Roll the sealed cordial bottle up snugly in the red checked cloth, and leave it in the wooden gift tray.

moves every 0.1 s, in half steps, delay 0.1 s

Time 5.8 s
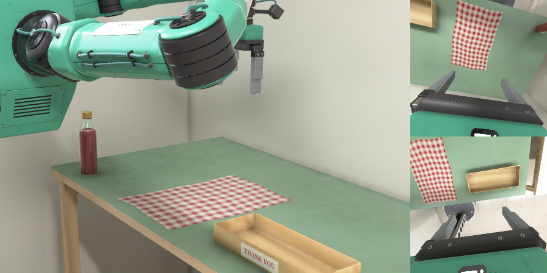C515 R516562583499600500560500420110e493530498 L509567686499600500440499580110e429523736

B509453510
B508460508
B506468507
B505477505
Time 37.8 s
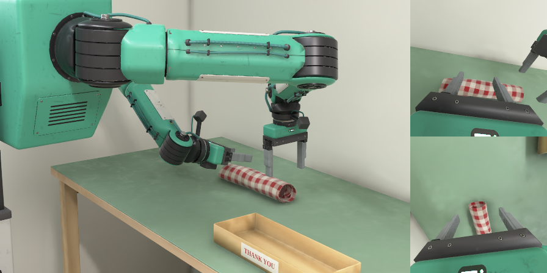C515 R552631657504600503416505447095e549544568 L527628688581524553555500416069e435569724

R524488405501500499500 L552520465
R516490431500500497500 L530518484500500500500
R507492456 L513514499
R501496482 L503506506
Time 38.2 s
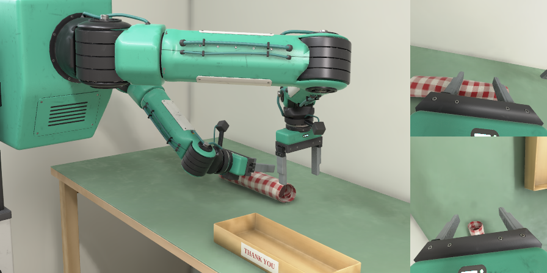C515 R557629636506600504416507447095e549542548 L539632679581524554556500417069e443574713

R500498494
hold
hold
L497506500
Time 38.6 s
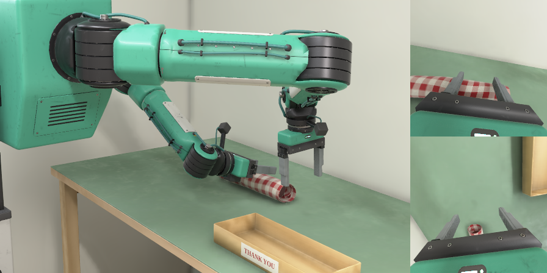C515 R558629634506600504416507447095e549541545 L540634680581524554556500417069e444574713

L500514503
L513516510
L527514518
L542508531
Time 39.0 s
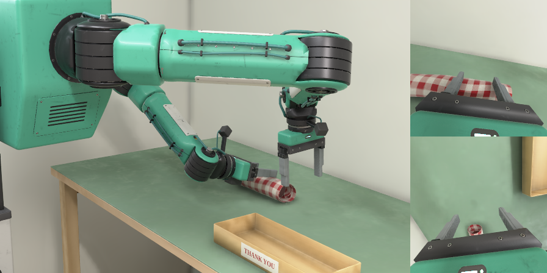C515 R558629634506600504416507447095e549541545 L541636681581524554556500417069e444576712

L554504540e517494483
L559502542
L555504538
L538502527
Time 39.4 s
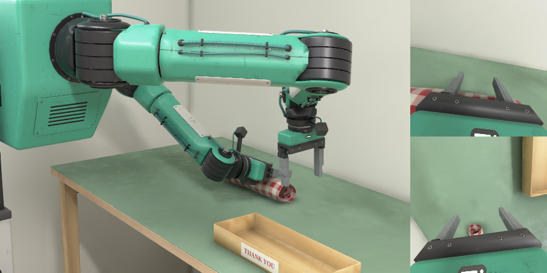C515 R558629634506600504416507447095e549541545 L553638689581524554556500417069e446575708

R497496503 L520498517
R494498517501500501500 L501484504
R490500535503500503500 L484472496
R486504562504498504500 L455468494
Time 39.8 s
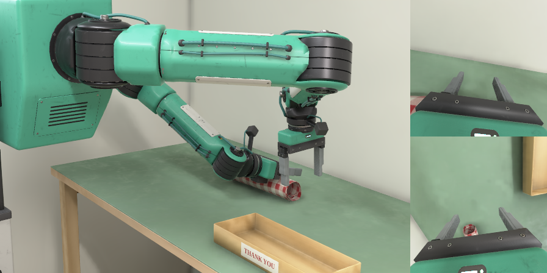C515 R557629635505600504416507447095e549542546 L558638693581524554556500417069e448575707

R483508588507498507500e501514575 L424470500
R479510606507498510500e497518591 L402472521
R477508616507498510500e492526599 L391478541
R477508619508498508500e487530603 L385482552e432474576
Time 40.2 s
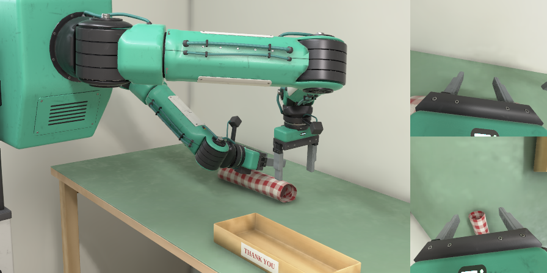C515 R555631653500600508416504446095e549544561 L544632693581524554555500417069e441570718

R479508617510498510500e480530602 L387480554e426472574
R482508609510498510500 L387480554e421472568
R483508596508498508500 L390482551
R486504571507498504500 L410484540
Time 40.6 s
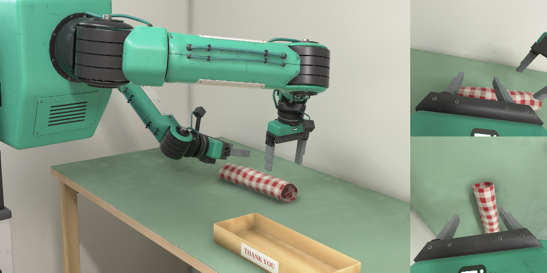C515 R552633675492599513416501445095e546550582 L523628703581524554555500417069e425564734

R489502545506500503500 L438488528
R497500520 L469494514
hold
hold
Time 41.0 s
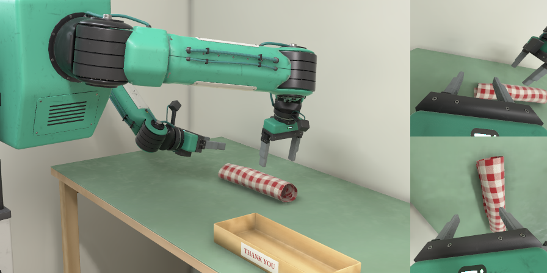C515 R549634689488598517417500445095e542554591 L507626711581524554555500417069e413561742

hold
hold
L496498499
R490498496497498497500
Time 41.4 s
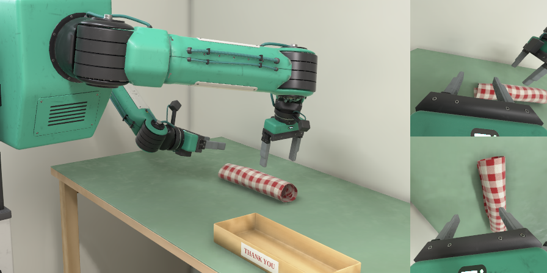C515 R549634689488598517417500445095e542553591 L506626711581524554556500417069e413561742

R479500490492498494500
R465500484486496489500
R450502479480494486500 L499498499
R450514479480494486493
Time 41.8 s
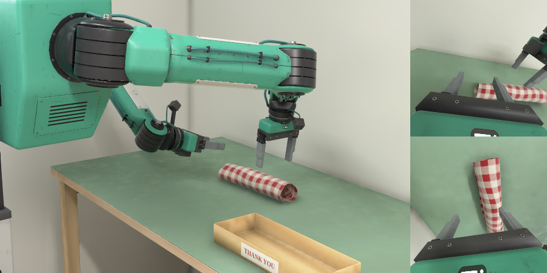C515 R546635688493599512418500443095e542551593 L506626711581524554556500417069e413561742

R466532486484496490500
R483548492492498494500
R493556496
R497548497
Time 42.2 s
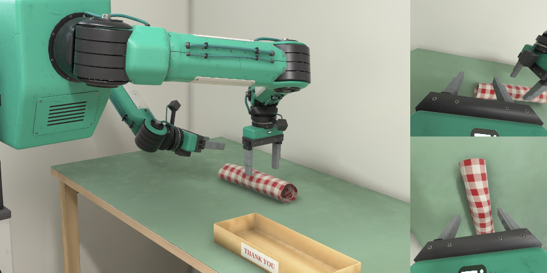C515 R538641685500600500420500440088e540552598 L506626711581524554556500417069e413561742

R497532497
R499516499500500500460
R499510499500500500460
R499504499500500500460
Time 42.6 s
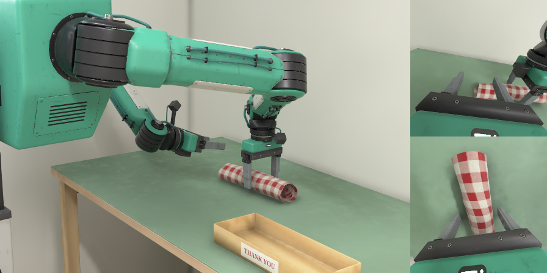C515 R538649684500600500420500440079e538557599 L506626711581524554556500417069e413561742

R500500497500500500460
R500500497500500500490
R499500499501500499490
R499500499501500499490
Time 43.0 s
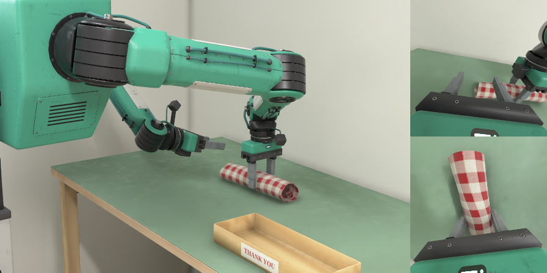C515 R538650684500600500420500440054e538557599 L506626711581524554556500417069e413561742

hold
hold
R503492497
R506482494
R510464490
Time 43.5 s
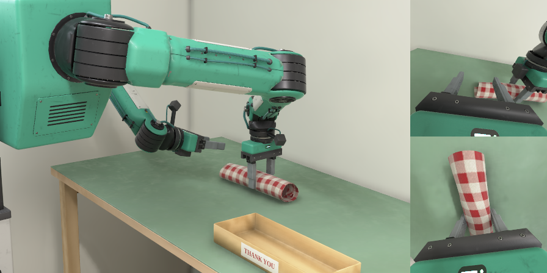C515 R538650684500600500420500440054e538557599 L506626711581524554556500417069e413561742

R511448483
R518440465
R524442445500502500500
R528454421
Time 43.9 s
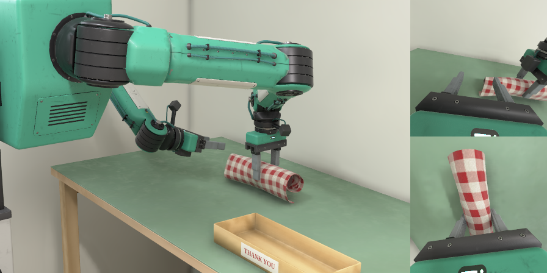C515 R541641680500600500420500440054e541551594 L506626711581524554556500417069e413561742

R528464401e530468411
R528472387
R524474383
R520480378499502501500
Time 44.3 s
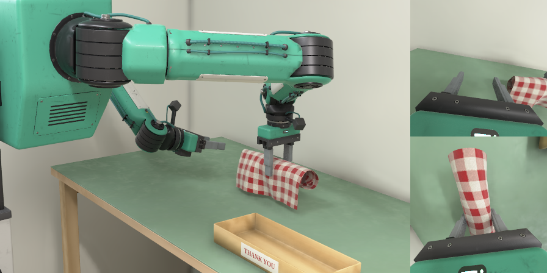C515 R547633661500600501419501441054e548544573 L506626711581524554556500417069e413561742

R516482377
R513484377
R508486378499502499500e491482390
R504488377
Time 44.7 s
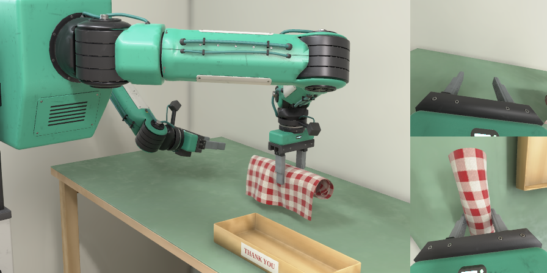C515 R551630634500600500419500442054e549541547 L506626711581524554556500417069e413561742

R500490376
R497492376
R496494377500502500500
R493496377
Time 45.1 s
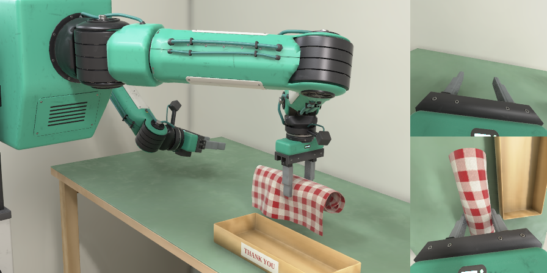C515 R552629607500600500418500442054e543539521 L506625711581524554556500417069e413561742

R490498380
R486498393
R487498408
R491498435
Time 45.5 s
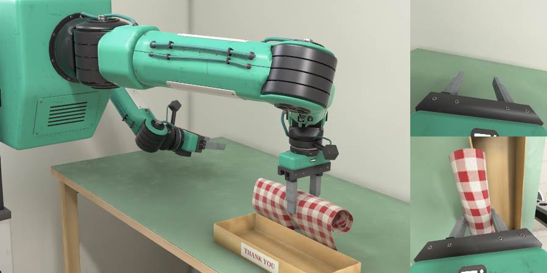C515 R550629582500600501418501443054e530541497 L506625711581524554556500417069e413561742

R493498459
R496496482
hold
hold
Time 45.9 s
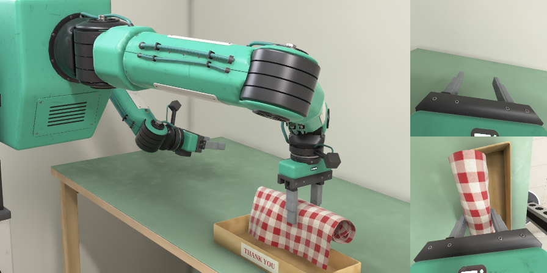C515 R549629571500600500418500443054e523541489 L506626711581524554556500417069e413561742

R497496500500502500500
R497496500
hold
hold
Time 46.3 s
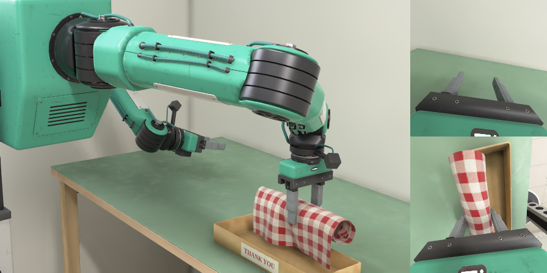C515 R549629571500600500417500444054e523541489 L506626711581524554556500417069e413561742

hold
R496494501
hold
R496494501
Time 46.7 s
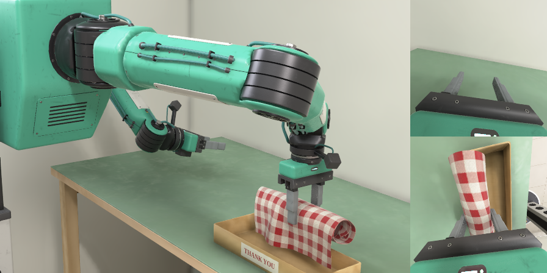C515 R549629571500600500417500444054e523541489 L506626711581524554556500417069e413561742

hold
hold
hold
hold
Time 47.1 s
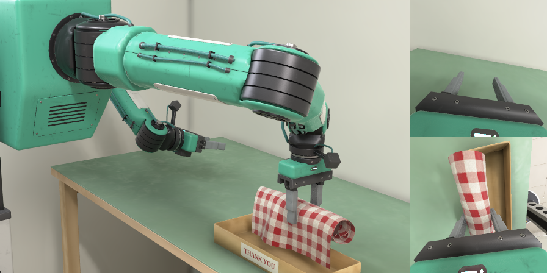C515 R549629572500600500417500444054e523541489 L506626711581524554556500417069e413561742

hold
hold
hold
hold
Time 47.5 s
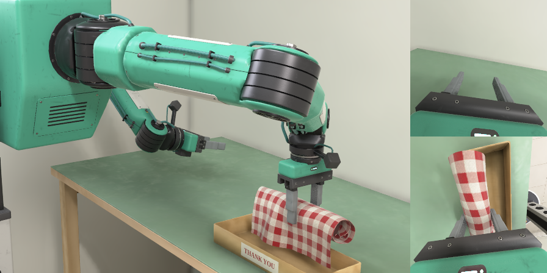C515 R549629572500600500417500444054e523541489 L506626711581524554556500417069e413561742

hold
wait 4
R503506506
R510520510
R511528511
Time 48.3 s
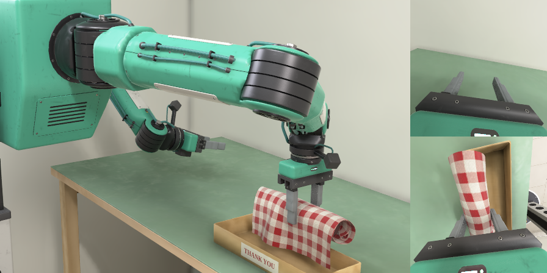C515 R549630572500600500417500444054e524541489 L506625711581524554556500417069e413561742

R508530508e523498525
R497524500
R486516492
R473512484
